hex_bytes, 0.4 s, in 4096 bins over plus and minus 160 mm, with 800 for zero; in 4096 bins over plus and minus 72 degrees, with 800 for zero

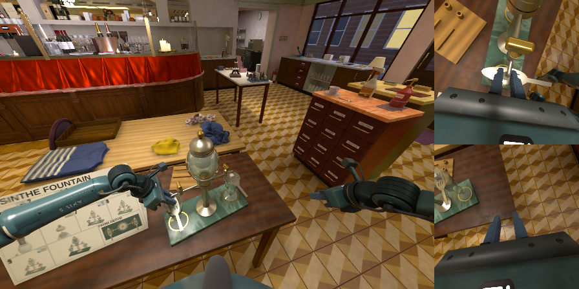R 348 442 313, -15 81 57, 97 0 26, 26. L -171 499 332, 45 86 24, 48 0 -88, 16. Base. Head 0 36. Camera 1440, 0 59 81, 100 0 0

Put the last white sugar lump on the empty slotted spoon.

800800800800800800C427F57FE82B800800800B7C800800800800800
